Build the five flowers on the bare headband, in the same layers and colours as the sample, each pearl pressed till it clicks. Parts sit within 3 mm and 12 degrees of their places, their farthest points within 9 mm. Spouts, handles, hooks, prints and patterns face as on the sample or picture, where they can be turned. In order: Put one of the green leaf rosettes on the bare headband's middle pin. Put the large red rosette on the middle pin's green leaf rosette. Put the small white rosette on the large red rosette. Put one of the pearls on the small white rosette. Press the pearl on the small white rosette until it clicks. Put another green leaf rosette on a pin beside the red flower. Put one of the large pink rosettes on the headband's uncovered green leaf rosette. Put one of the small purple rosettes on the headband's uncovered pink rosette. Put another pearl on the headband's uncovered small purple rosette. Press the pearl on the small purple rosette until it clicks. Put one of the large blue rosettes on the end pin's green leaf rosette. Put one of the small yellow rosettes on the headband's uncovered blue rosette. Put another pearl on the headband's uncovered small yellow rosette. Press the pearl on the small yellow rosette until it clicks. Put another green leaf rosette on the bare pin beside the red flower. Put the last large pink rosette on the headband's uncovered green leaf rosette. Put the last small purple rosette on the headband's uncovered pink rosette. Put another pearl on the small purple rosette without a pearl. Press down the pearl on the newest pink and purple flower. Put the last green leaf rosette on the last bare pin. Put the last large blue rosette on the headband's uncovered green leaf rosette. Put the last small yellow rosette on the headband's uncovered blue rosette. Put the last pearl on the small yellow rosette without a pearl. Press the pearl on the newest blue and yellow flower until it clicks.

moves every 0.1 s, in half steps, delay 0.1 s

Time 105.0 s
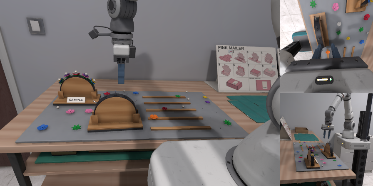C524 R484547379500600503489497599032e534428328

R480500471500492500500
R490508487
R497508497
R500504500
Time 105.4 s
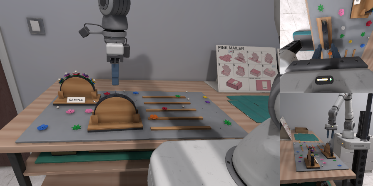C524 R481546373500600504484496599032e534427324

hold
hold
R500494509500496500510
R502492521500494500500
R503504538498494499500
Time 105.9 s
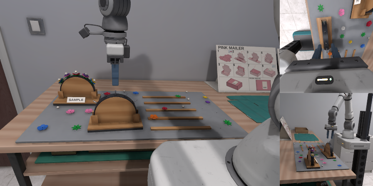C524 R481546374500600503483497599032e534427325

R502522554498494499500
R501540566498492499500
R502554569498492499500
R502564564500492500500
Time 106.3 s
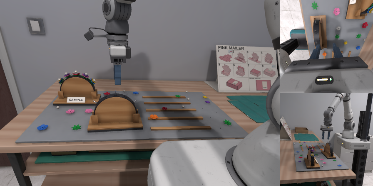C524 R481550385500600502478498598042e530431333

R500570559500492500500
R502576549500492500500
R502582540499492502500
R501578527499492502500
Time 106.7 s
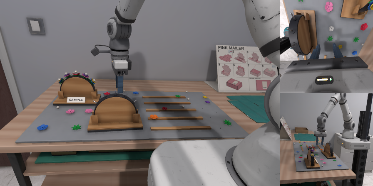C524 R481566398500600501472499596042e523441346

R502568516498492499500
R500552509500494500500
R498536504500496500500
R500516500
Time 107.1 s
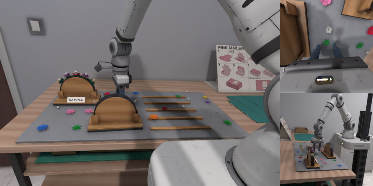C524 R481581402500600500467500594042e518450355

R501504498500498500500
hold
hold
R500508500
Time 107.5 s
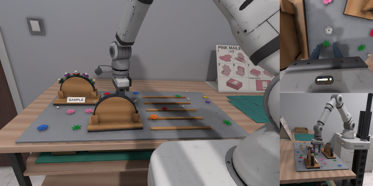C524 R481583402500600499465501594042e517452357

R500518500
R500522500
R500520500500498500500
R500516500
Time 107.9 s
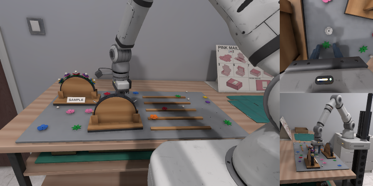C524 R481586402500600499465501594042e516454358

R500512500
hold
hold
R500500500
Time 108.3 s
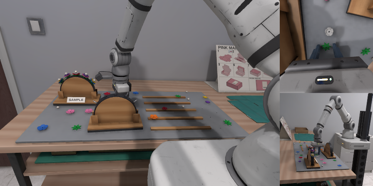C524 R481589402500600499464501593042e515455359

hold
R500500500500500500490
hold
hold
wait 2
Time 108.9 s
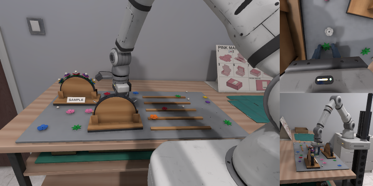C524 R481589402500600499464501593033e515455359

hold
R500486500
R499470497500502500497
R500448489500504500496
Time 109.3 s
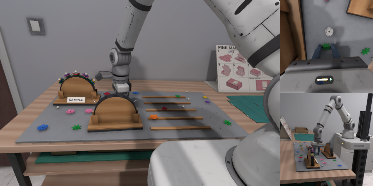C524 R481588402500600499464501593033e516455359

R501432478500506500509
R499418469498508499500
R500432471498506499500
R500468485
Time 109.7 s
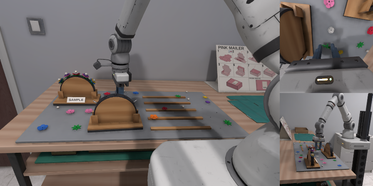C524 R481574398500600499469501595032e520445351

hold
hold
R500498500
hold
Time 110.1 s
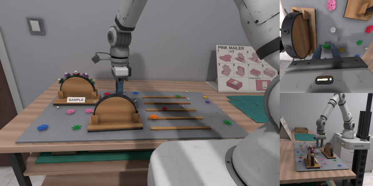C524 R481570396500600499469501595032e522443348

hold
hold
R501486498500502500500
R501470494500506500500
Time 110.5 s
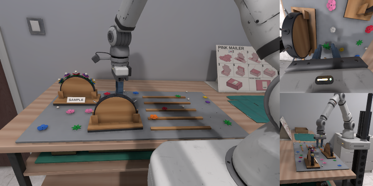C524 R481570396500600499470501595032e522443348

R501450478499508502500
R498434464497508501500
R498426446498508499500
R498428436498508499500
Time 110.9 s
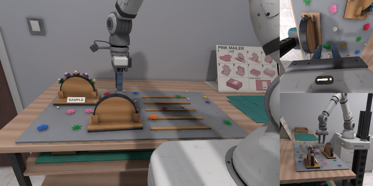C524 R481558390500600498475502597032e526437342

R498440431497508501500
R498454436496510500500
R498474451496508500500
R499492469498506499500
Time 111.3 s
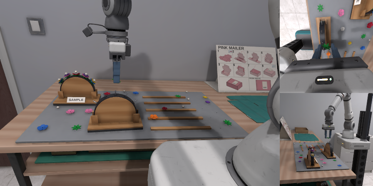C524 R481546376499600496482503598032e532429329

R500504485
R500506496
R500504500
hold
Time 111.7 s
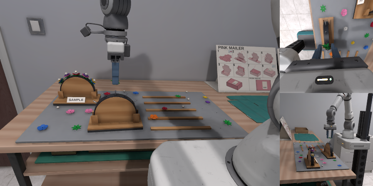C524 R481546373500600496484504599032e533428327

R500500500
hold
R499500502498500499500
R497500501496500489500
R495502502494500480500
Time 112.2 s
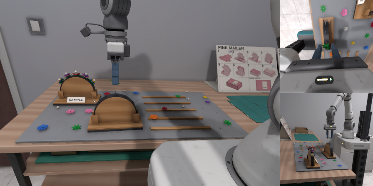C524 R481546374501600495484505599032e533428327

R493504501492500474500
R495506502491500472500
R500514500493500473500
R503524499492498474500
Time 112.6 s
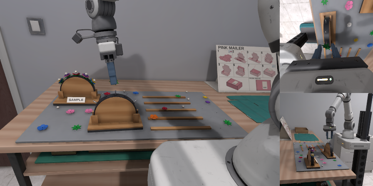C524 R479547374520597489486514598032e525433331

R503526497492500474500
R504524500492500474500
R503516499494500484500
R503510497
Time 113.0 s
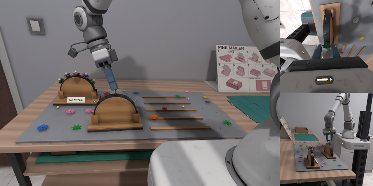C524 R480553374538591483489522597032e515440337

hold
R503504499
hold
R503502499
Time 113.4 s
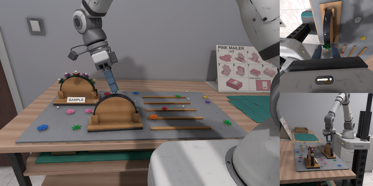C524 R481554373539591483489523597032e514441338

R501502498
R501504498
hold
R502502501
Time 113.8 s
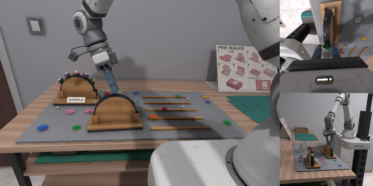C524 R481555373538591483489523597032e514441338

R500502500
hold
hold
hold
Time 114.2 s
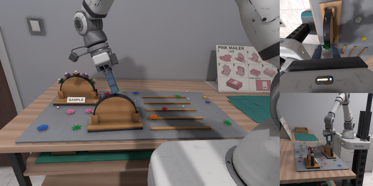C524 R481555373538591483489523597032e514442338

R500502500505500509500
R500504500509500519500
R500506500512500523500
R499508502511500520500
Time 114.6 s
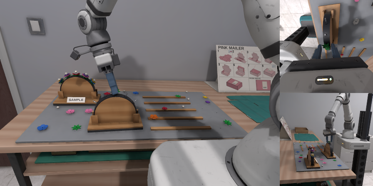C524 R481556373530595487487517598032e516439337

R498510499507500514500
R500510500504500511500
hold
R500502500
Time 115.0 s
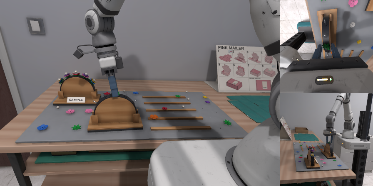C524 R481558373520598492485511598032e520436334

hold
hold
R500502500500500500507
hold
hold
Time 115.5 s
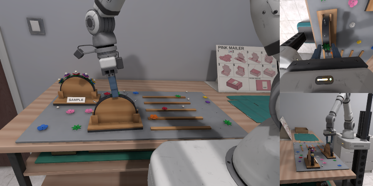C524 R481558373520598492485511598039e520436334

hold
hold
hold
hold
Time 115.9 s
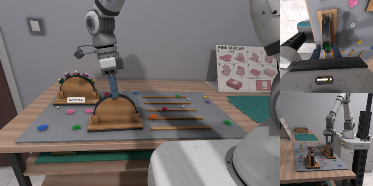C524 R481558373520598492485511598039e520436335

hold
hold
hold
hold
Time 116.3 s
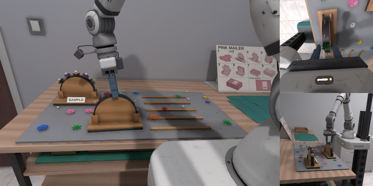C524 R481558373520598492485511598039e520436335

hold
hold
hold
hold
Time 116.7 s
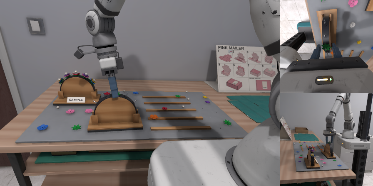C524 R481558373520598492485511598039e520436335

hold
hold
R497484501500500500504
R492466503
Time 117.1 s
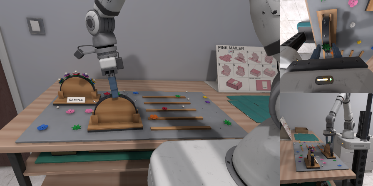C524 R481558373520598492485511598039e520436335

R485444513501498503500
R480434526
R474444554503498503500
R468464580502498505500
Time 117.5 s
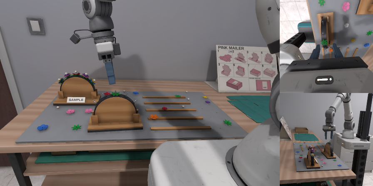C524 R477546378519598493484510598043e523434332

R466488595501498507500
R468510600501498507500
R471526599504498506500
R472536597504498506500
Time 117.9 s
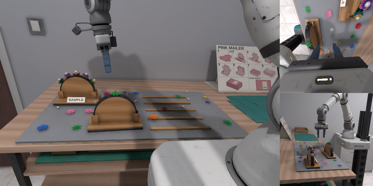C524 R470544398514599494482509598043e520440342

R473544595503498508500
R474552592503498508500
R476560588503498508500
R478568584503498508500
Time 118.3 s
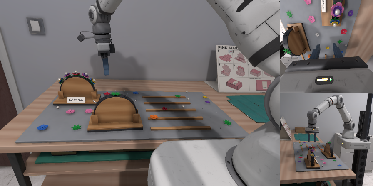C524 R464554419509599496481506598043e514453355

R481574577505498509500
R482580569505498509500
R486582555504496506500
R488582541502498505500
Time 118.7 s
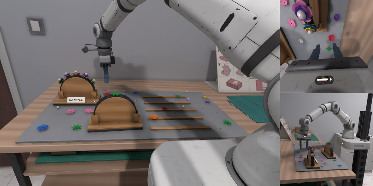C524 R460571435504600498479503598043e510471368

R494566524504498506500
R498546510
R499522502
R498508499501500503500
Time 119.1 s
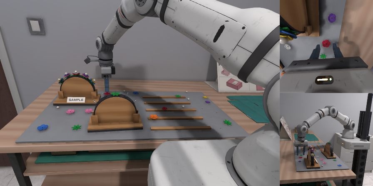C524 R459583439501600499477501597043e508482373

hold
hold
hold
hold
R501506498
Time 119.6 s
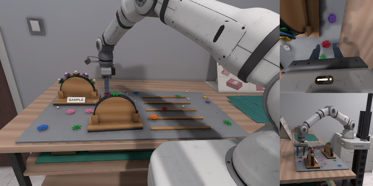C524 R459584439500600500477500597043e508482373

R503516499
R502520501
R500520500500498500500
R500516500
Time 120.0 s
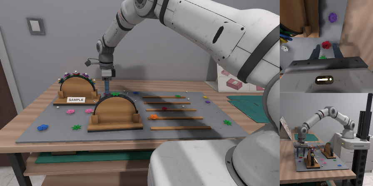C524 R459586439500600499477501597043e508483374

R500512500
hold
hold
R501500498
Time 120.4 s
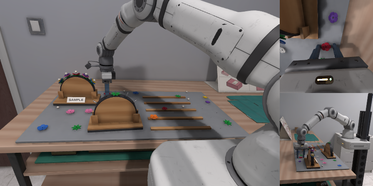C524 R459589440500600499476501597043e507485374

hold
R500498500500500500489
R500498500
hold
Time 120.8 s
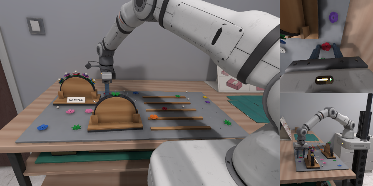C524 R459589439500600499476501597043e507485374

hold
hold
hold
hold
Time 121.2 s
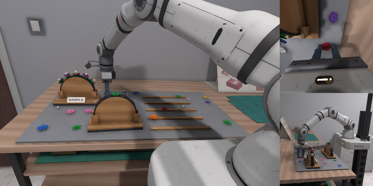C524 R459589439500600500476500597032e507485374

hold
R501488498
R501472494
R507454475500502500500
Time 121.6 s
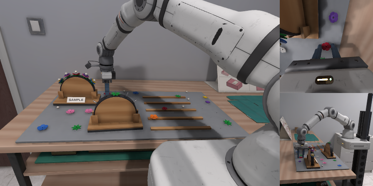C524 R459588439500600499476501597032e508484374

R516444450
R522438431500502500500
R524438421500502500500
R527440416
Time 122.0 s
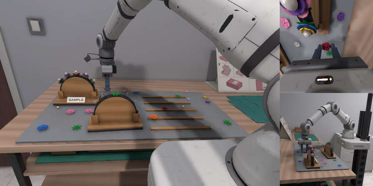C524 R462577430500600500477500597032e510469367

R528442414498502499500
R528444412499504497500
R528444412
R528446412500504500500
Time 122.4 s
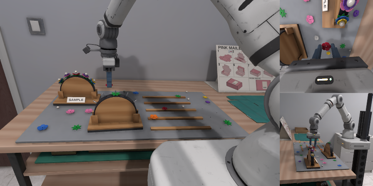C524 R468564411500600500479500598032e516450354

R528446412
R529448410498502499500
R527450411498502499500
R526456417498502499500
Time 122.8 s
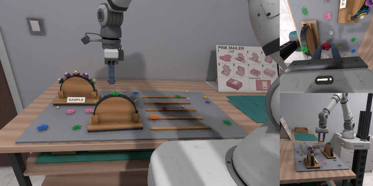C524 R475553392500600500482500598032e525436339

R525464426498502499500
R516480444498502499500
R510492463
R506502483500502500500
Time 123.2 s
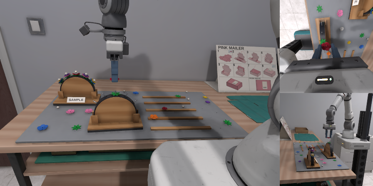C524 R480545376500600500483500599032e533428326

R502504496
R500502500
hold
hold
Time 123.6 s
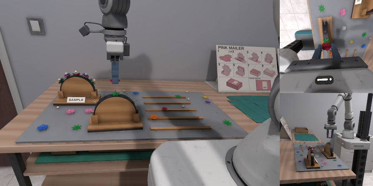C524 R480545373500600500484500599032e533427325

R500512500
R500524500
R500528500501500498500
R502522501
